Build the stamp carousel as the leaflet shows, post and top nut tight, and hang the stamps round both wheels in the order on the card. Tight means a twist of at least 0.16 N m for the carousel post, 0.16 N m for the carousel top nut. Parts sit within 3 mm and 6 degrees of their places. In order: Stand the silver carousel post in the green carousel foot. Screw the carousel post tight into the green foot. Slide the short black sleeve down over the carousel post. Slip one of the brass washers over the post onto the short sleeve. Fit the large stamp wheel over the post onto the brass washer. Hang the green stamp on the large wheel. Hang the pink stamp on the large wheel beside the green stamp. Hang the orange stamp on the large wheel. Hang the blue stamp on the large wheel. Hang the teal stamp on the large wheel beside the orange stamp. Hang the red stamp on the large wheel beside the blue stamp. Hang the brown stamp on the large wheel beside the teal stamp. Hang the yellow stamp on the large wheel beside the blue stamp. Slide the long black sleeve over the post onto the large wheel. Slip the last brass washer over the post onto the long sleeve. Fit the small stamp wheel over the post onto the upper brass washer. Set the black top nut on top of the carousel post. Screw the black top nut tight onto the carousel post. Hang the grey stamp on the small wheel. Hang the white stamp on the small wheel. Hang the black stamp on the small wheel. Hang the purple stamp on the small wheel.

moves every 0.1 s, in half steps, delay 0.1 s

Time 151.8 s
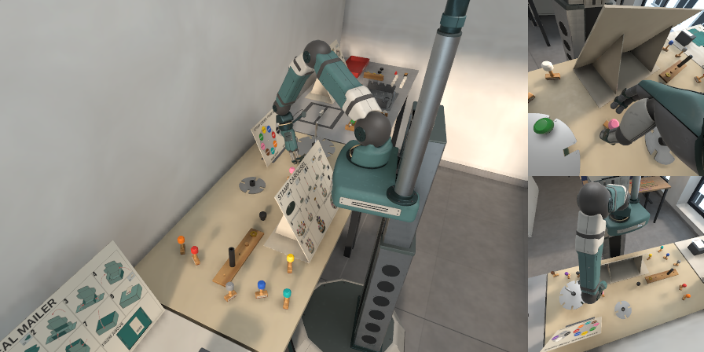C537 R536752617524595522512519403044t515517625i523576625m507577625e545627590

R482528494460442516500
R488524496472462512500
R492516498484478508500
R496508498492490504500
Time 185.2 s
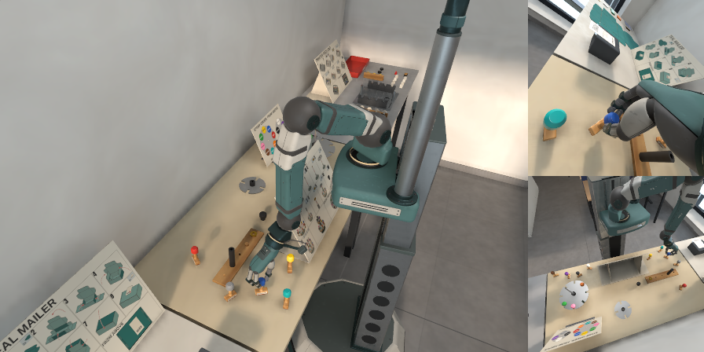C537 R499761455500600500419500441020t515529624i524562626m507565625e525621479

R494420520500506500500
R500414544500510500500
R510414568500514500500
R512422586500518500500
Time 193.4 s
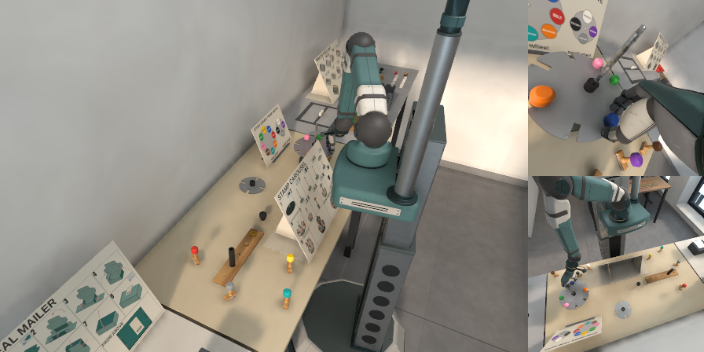C537 R580757646501600502496498600035t515521624i524572626m507572625e585618597

R500444498t500496500i500505500m500505501
R498420494500498500500
R494400486m500504500
R488386468500496500500
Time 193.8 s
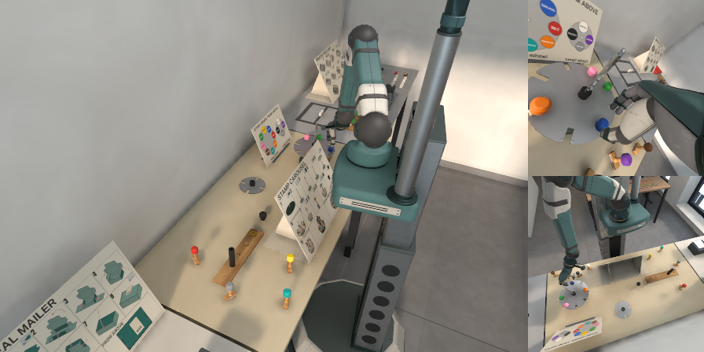C537 R580744645501600503496497600043t515518625i524576626m507576626e585605588

R480382450500494500500
R470392432498492500500
R460406420498488500500
R442424422498484500500
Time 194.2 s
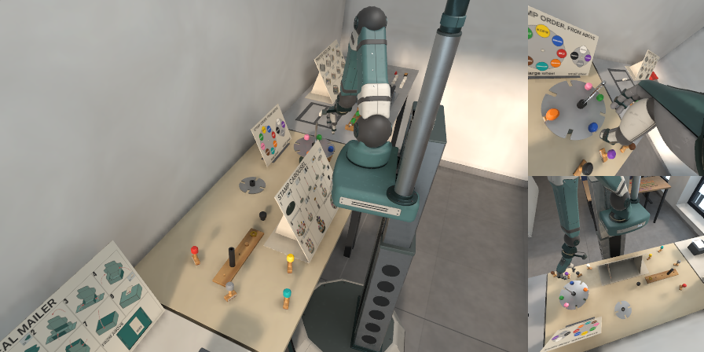C537 R575721634501600503491497600044t515518624i524577626m507577625e583586566

R424440430498478500500
R400456440498470500500
R380470446498464500500
R366484446498462500500
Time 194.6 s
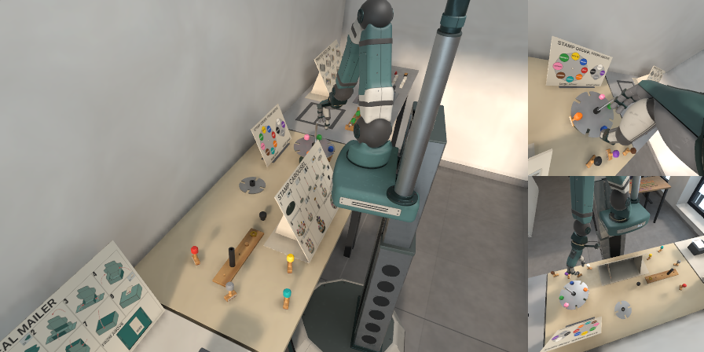C537 R559709620501600503474497597044t515517624i524577626m507577625e579580550

R360494438498460502500
R362502428498458502500
R366506418498458500500
R372510408498456502500
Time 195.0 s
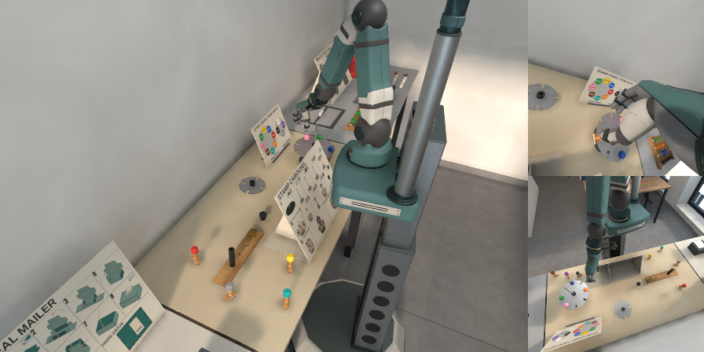C537 R534708608500600502448498585044t515517624i524577626m507577625e572579546

R376512398498458502500
R386514388498458502500
R394512380498458502500
R404514372498456502500
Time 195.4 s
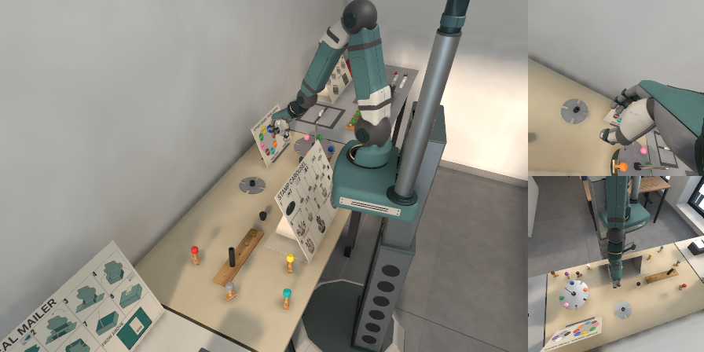C537 R511710589500600502426499567044t515517624i524577626m507577625e565580542

R412514366498456502500
R424516360498458502500
R434516356498458502500
R446516350498456500500
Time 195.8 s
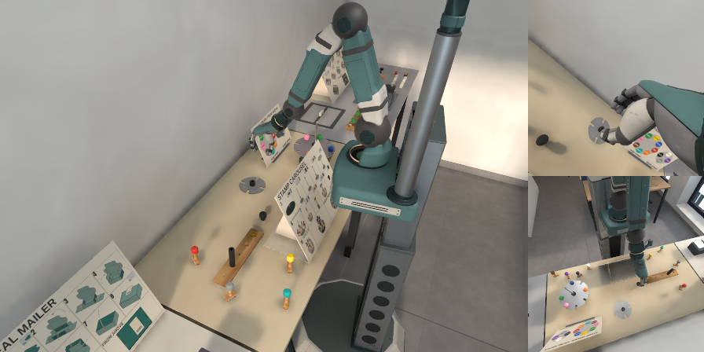C537 R495713563499600502409499542044t515517624i524577626m507577625e557581536

R455516346498456500500
R470518346498458500500
R479520344498458502500
R493522342498458502500
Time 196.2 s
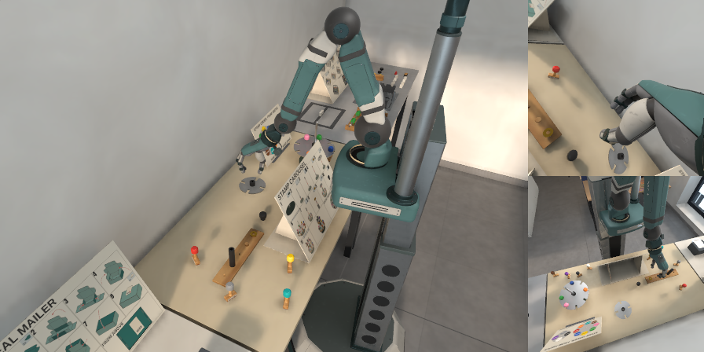C537 R488716535500600502401499513044t515517624i524577626m507577625e551583527

R503524342498458500500
R517526342498458500500
R527528346498458500500
R544534350498458500500
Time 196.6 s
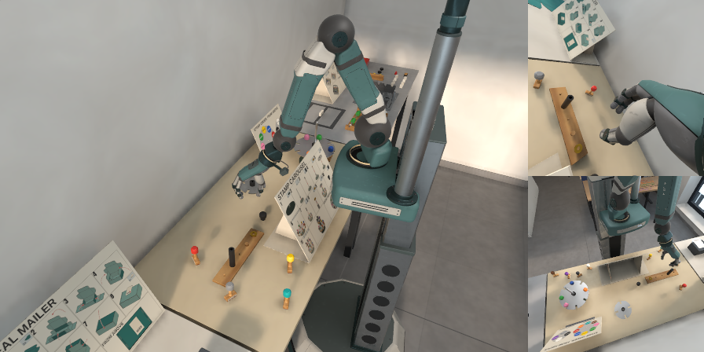C537 R489720505499600501401499484044t515517624i524577626m507577625e546586516

R554540356498458500500
R566546364498458498500
R574552374498460498500
R576558386498464498500
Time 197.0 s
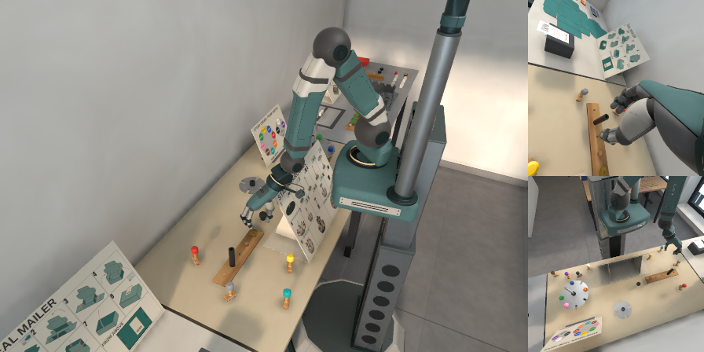C537 R500728479499600501410500456044t515517624i524577626m507577625e542591501

R570564394498466500500
R552568398498470500500
R534570398498474500500
R522570406498478498500
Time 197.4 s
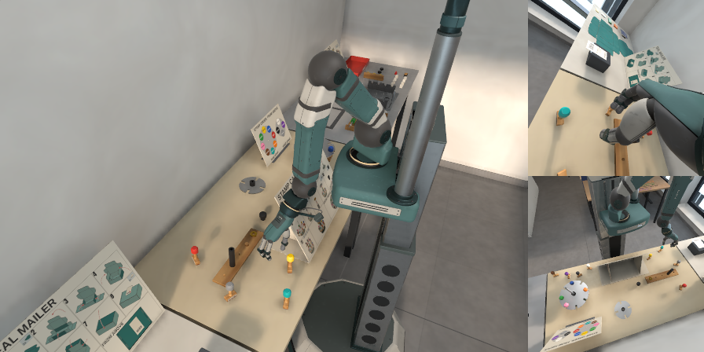C537 R511741459499600501422500437044t515517624i524577626m507577625e538603483

R518570418498482498500
R526562450498486500500
R534550480498490500500
R536532502
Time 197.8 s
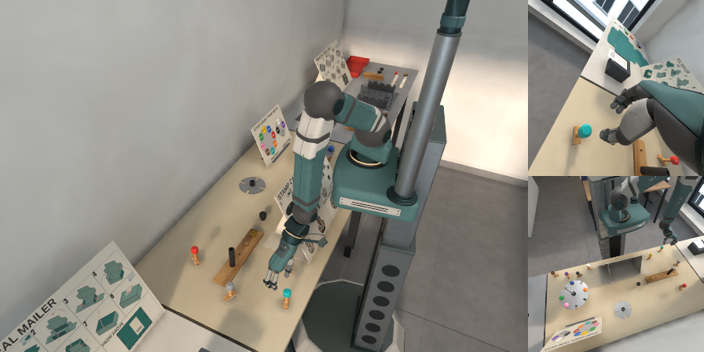C537 R515754446500600501430500429044t515517624i524577626m507577625e536614472

R528518512
R516508510
hold
hold
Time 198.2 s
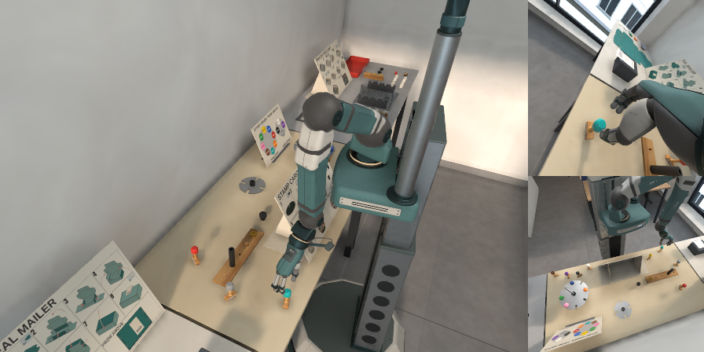C537 R520758447500600500431500428044t515517624i524577626m507577625e536617470

hold
hold
R500508500
R502516500
R502526500
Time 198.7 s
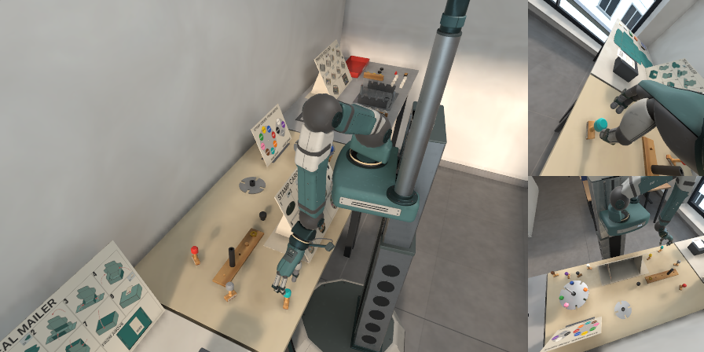C537 R520759447500600500431500428044t515517624i524577626m507577625e535619469

R500534500
R500538502
R500534502t500506500i500494500m500495500
R500524500
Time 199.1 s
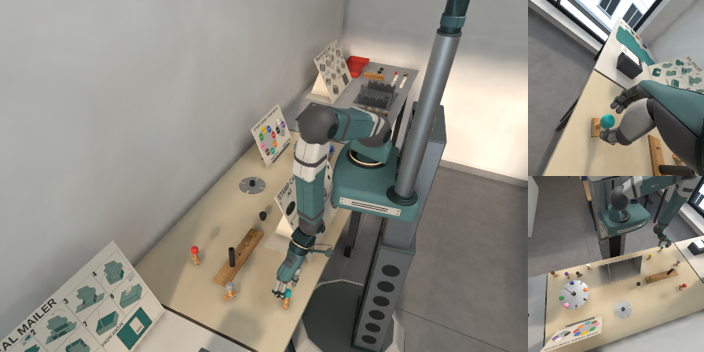C537 R520766448500600500431500428042t515519625i524575626m507576625e533626467

R500514500t500506500i500494500m500495500
Rt500505500i500494500m500495500
Rt500504500i500494500m500495500
R500500500t500504500i500493500m500495500
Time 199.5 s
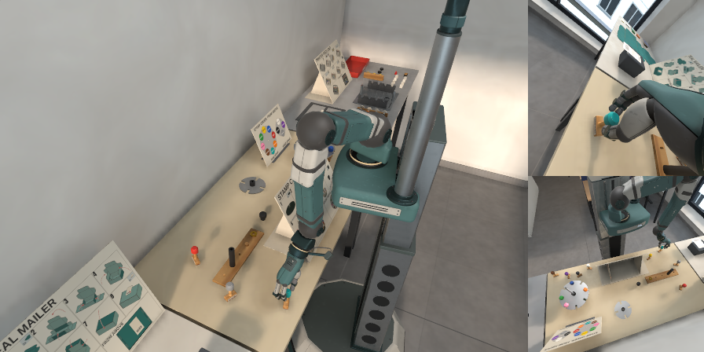C537 R520768448500600500431500428027t516526625i524567626m507569625e532628466

Rt499504500i500493500m500495500
Rt499505500i500493500m500495500
Rt500500499i500499499m500495500
Rt501504499i500496499m499499500
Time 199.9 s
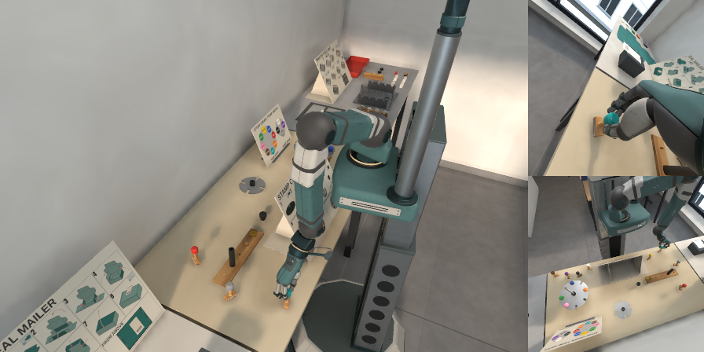C537 R520768447500600500431500428021t515527625i524562626m507564626e532628466

Rt501509498i499495498m499498499
Rt501512497i499494498m500497498
Ri499494498m500497498
Ri499493498m500496498
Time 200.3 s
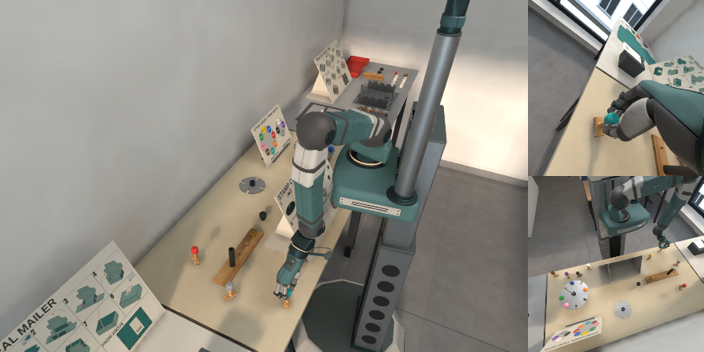C537 R520768447500600500431500428020t515528624i524562626m507564625e532628466

hold
hold
R500492500t502511497
R500482500
R500464500i498492498
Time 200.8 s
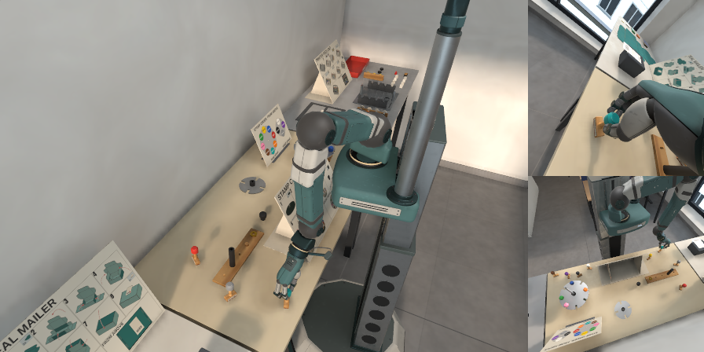C537 R520767447500600500431500428019t515528624i525562626m506564625e533626467

R496446498t502512497m500495498
R486422490
R476406484
R464390488500504500500
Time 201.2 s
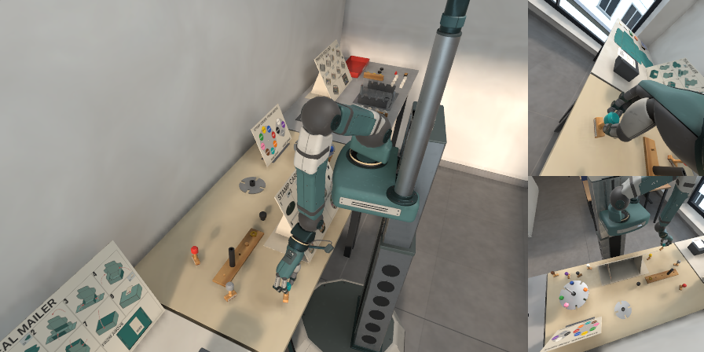C537 R518755446500600500431500428019t515528624i524562626m507564625e538612473

R456382500500508500500
R454382526500514500500
R458392554502518498500
R460412586502524498500
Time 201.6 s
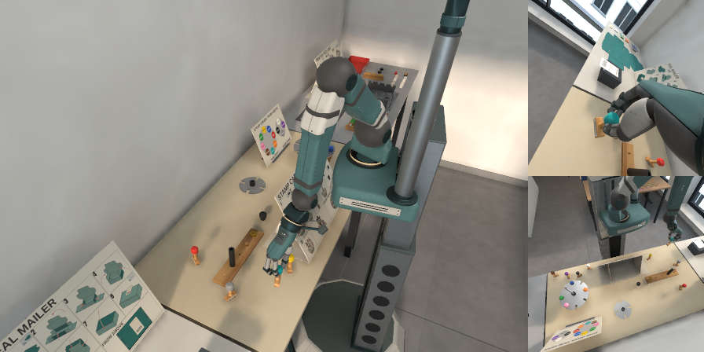C537 R510731448500600500426500433019t515528624i524562626m507564625e548592490

R460432608500530500500
R456452624500534500500
R450470630502536500500
R444484636502540500500
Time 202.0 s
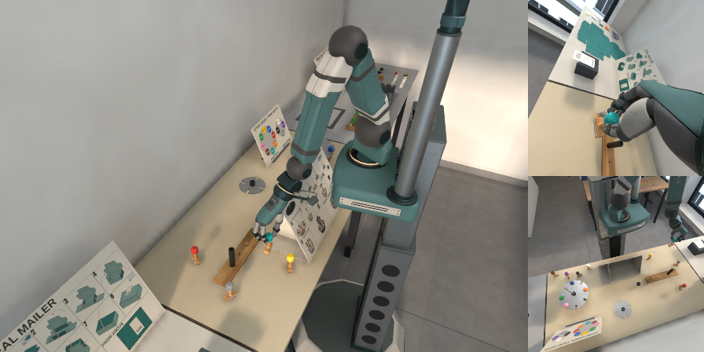C537 R502718469500600499413500450019t515528624i524562626m507564625e554584506

R440494638502542500500
R446504644502542500500
R456508648502542500500
R468512652502542500500
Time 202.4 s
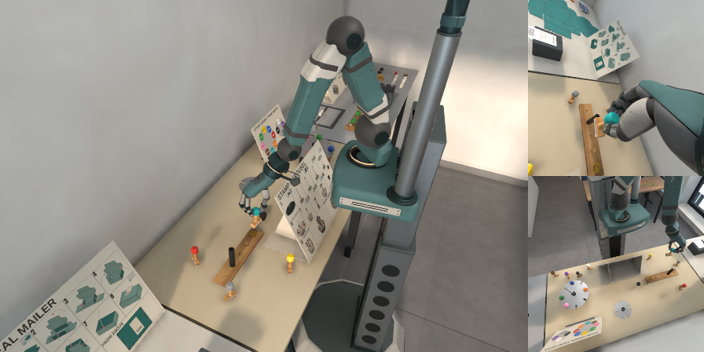C537 R491717496501600499403500477019t515528624i524562626m507564625e551583516

R478514652502542502500
R490518654502542502500
R500518656502542500500
R514520656502542500500
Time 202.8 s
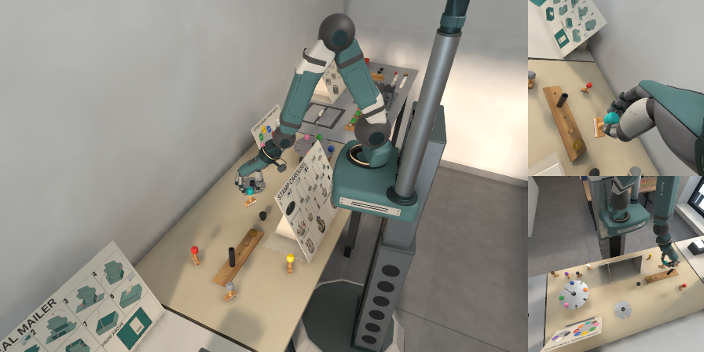C537 R488720524500600499400500506019t515528624i524562626m507564625e547585527

R524522652502542500500
R538524648502542500500
R548528646502542500500
R560530642502542500500
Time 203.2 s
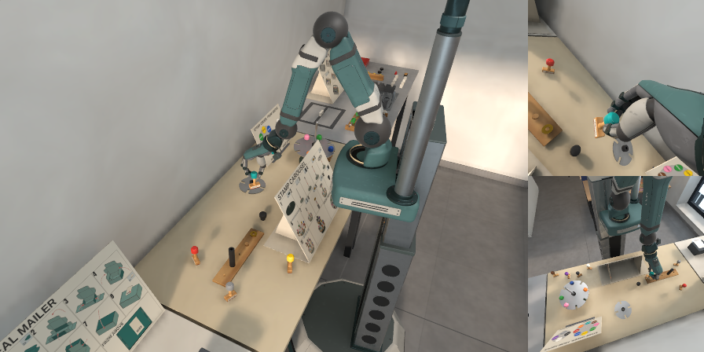C537 R493724552500600499406501535019t515528624i524562626m507564625e546587540

R568532638502542500500
R576532630502540500500
R580536624502540500500
R574538624502538498500
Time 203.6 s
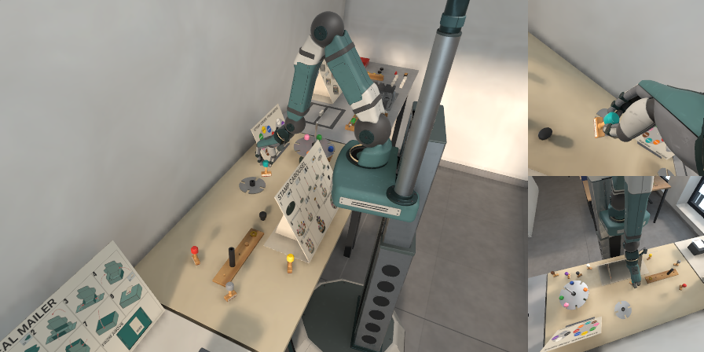C537 R506730578500600499420501560019t515528624i524562626m507564625e547592555

R564540626502536498500
R552542632502534500500
R544544636502530500500
R540546640502528500500
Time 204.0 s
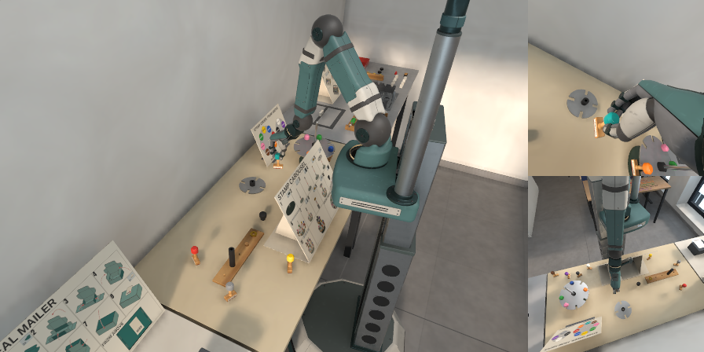C537 R517737603500600499437501578019t515528624i524562626m507564625e550600571

R538546640502526500500
R540548632502524500500
R544548620502522500500
R544542594502518500500
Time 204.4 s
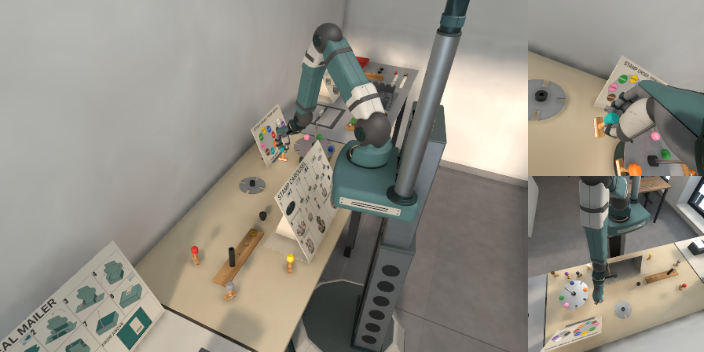C537 R523746629500600499452501588019t515528624i524562626m507564625e554611585

R542534564502512500500
R532524534502508500500
R522514512
hold
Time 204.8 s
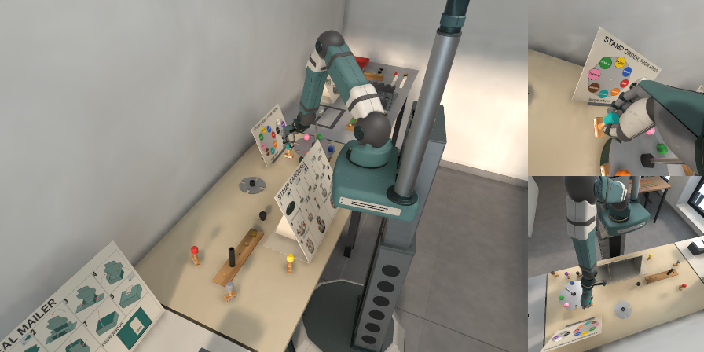C537 R530752640500600500459500591019t515528624i524562626m507564625e557616590

R506502500
R502502500500500500500
hold
hold
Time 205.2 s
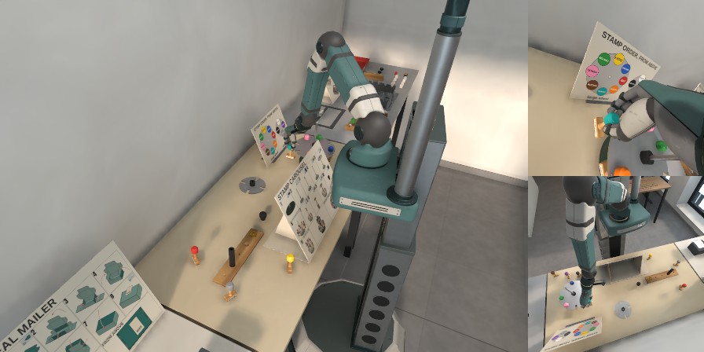C537 R531753640500600500460500591019t515528624i524562626m507564625e557617590

hold
R506504502500504502500
R514510506500510504500
R526514510500514506500
R532514512502516506500
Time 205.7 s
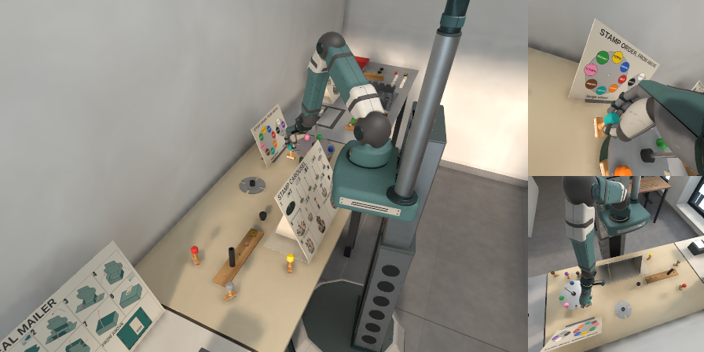C537 R533754641498600500463499593019t515528624i524562626m507564625e558618592

R536508514502514504500
R534504514500510502500
R530500512500508500500
R526500508500506500500
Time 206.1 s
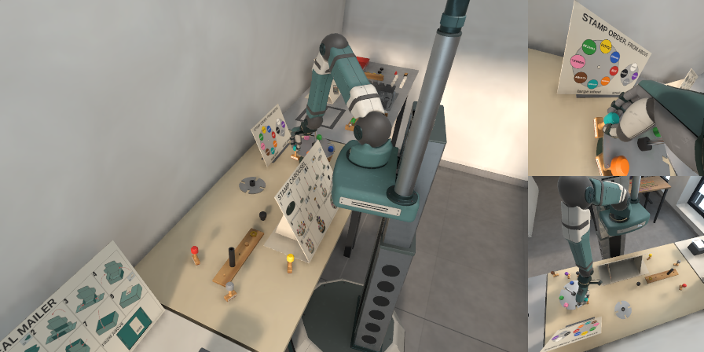C537 R539756644495600501472498596019t515528624i524562626m507564625e562619594

R524500498
R522500486500504500500
R524500474
R526500468500504500500
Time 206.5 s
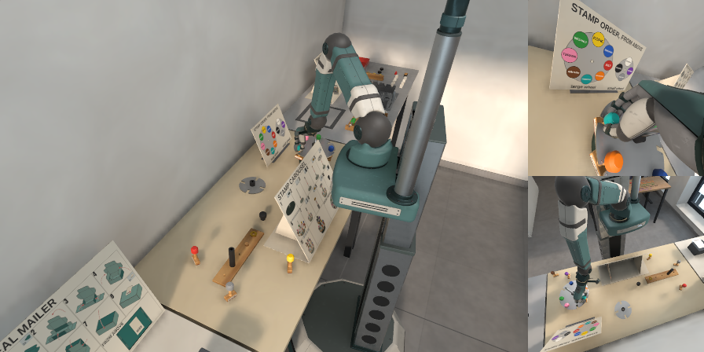C537 R544756643495600501475498597019t515528624i524562626m507564625e564619594

R524504472
R520506480500502500500
R512508490
R506508496
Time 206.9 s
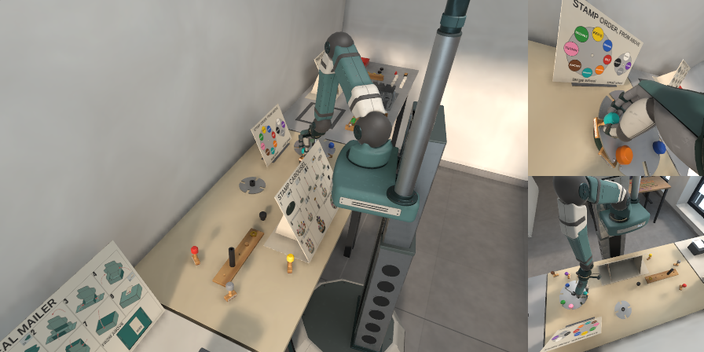C537 R548757638495600501477498597019t515528624i524562626m507564625e566618595

R502504500500500500500
R500502500
hold
hold
Rt502511498i498491497m500496499
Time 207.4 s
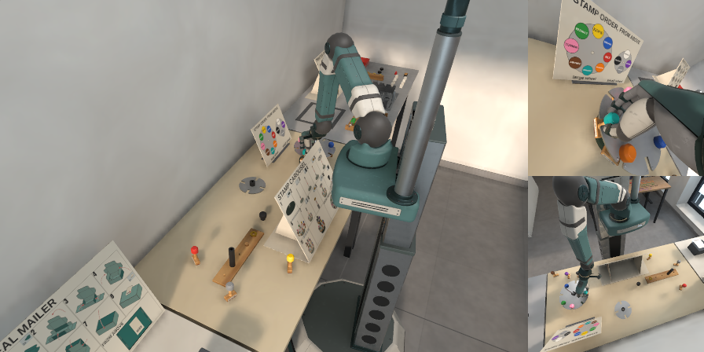C537 R549758637495600501477498597019t515528624i524562626m507564625e566619595

hold
hold
Rt501506499i500496499m500498499
Rt500501500i501500500m500501500
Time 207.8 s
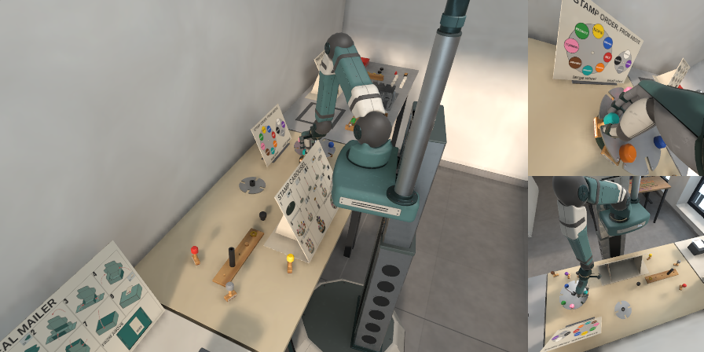C537 R549758637496600501477498597020t515527625i524561626m507563625e566619595

Rt500498500i500503500m500503500
Rt500496500i499505500m500504500
Rt500493500i500511500m500508500
Rt500495499i500509499m500506500
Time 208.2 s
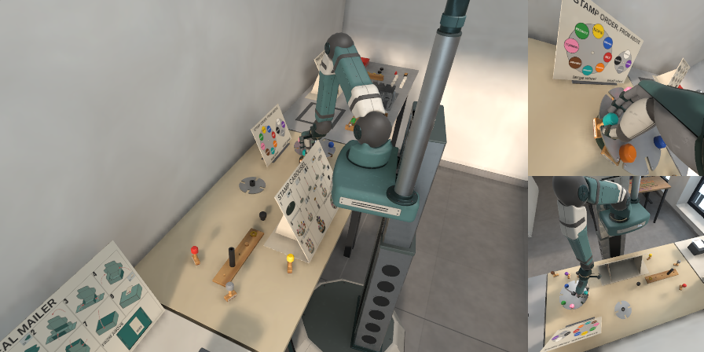C537 R549758637496600501477498597030t515523625i524568626m507568625e566619595

Rt500498499i500505499
hold
Ri500499500
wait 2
R500492500
R500482500
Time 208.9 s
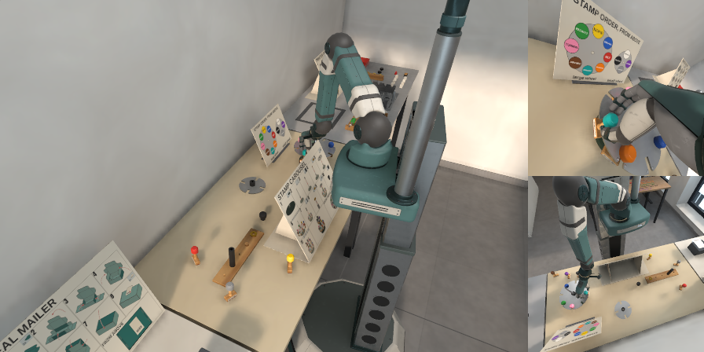C537 R549757637496600501477498597036t515521624i524572625m507572625e566619595

R500466500
R496452502t500496500i500505500m500504500
R486444502500498500500
R472446500500494500500
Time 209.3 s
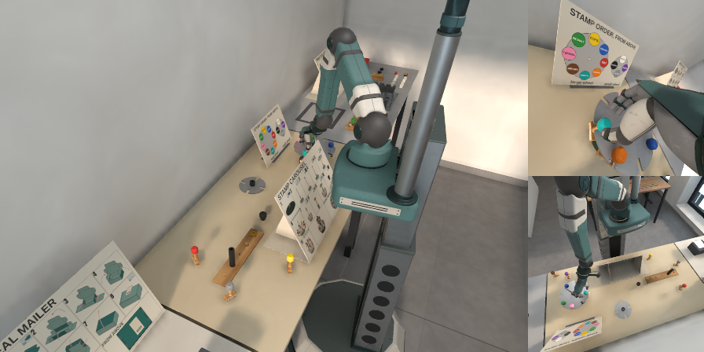C537 R548748638495600501476498597041t515519624i524575625m507575625e566611590

R450452484500486498500i500501500
R430462462500480498500
R412474434500474498500
R402486412498470500500
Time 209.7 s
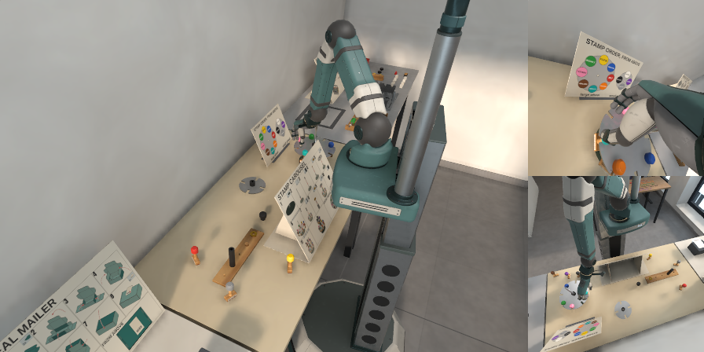C537 R535740631496600501464498593044t515518624i524576625m507576625e561604582

R400494396498466500500
R402500388500464500500
R406502384500462500500
R406506380500462500500
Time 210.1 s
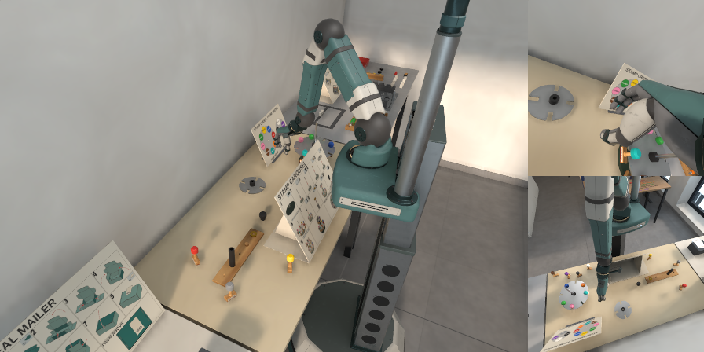C537 R516740609497600500442498581044t515517624i524576625m507576625e549602573

R408508378498462500500
R410510376498462500500
R410510376498460500500
R412512374500460500500
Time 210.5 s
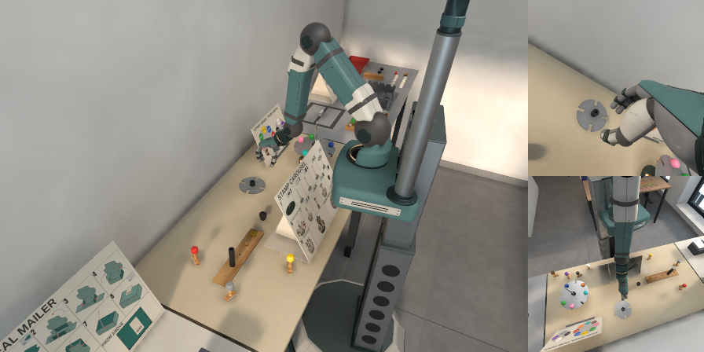C537 R499741586498600499422499563044t515517624i524576625m507576625e537602562

R412514372500460500500
R412514372500460500500
R414514372498462500500
R416516370498462500500
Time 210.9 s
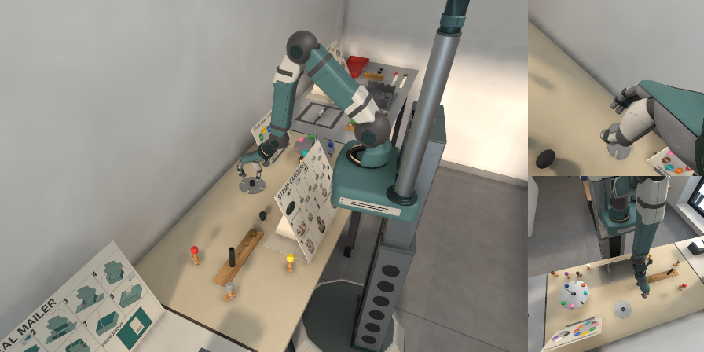C537 R482744562499600499408499539044t515517624i524576625m507576625e526605548

R416516370500464500500
R418518370500464500500
R418518370500466500500
R420520370500468500500
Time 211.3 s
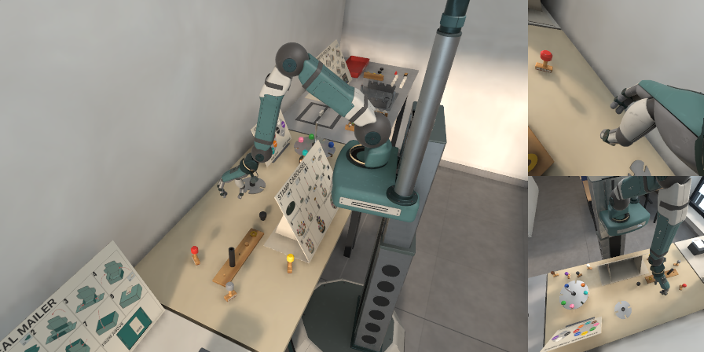C537 R465747537500600500401500515044t515517624i524576625m507576625e518610533

R420520370498470502500
R422522370500472502500
R424524374500474500500
R428526378500476500500
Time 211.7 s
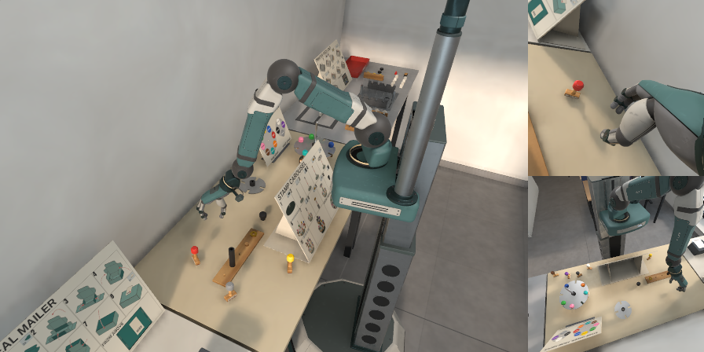C537 R449752512500600500400500494044t515517624i524576625m507576625e513618519

R436528392500480500500
R450526412500486502500
R466520442498492502500
R482514468498496502500
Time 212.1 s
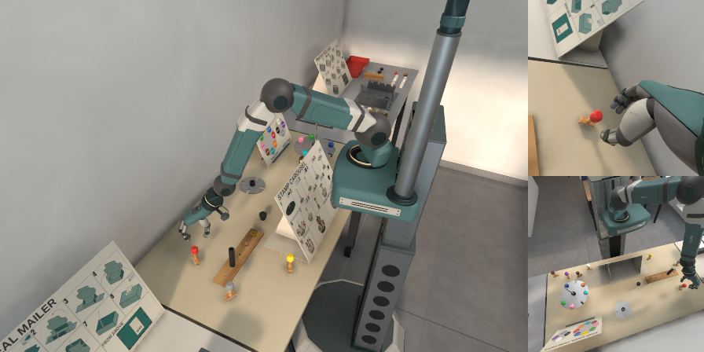C537 R439757495501600500401501483044t515517624i524576625m507576625e509627510

R494506486
R498502494
hold
hold
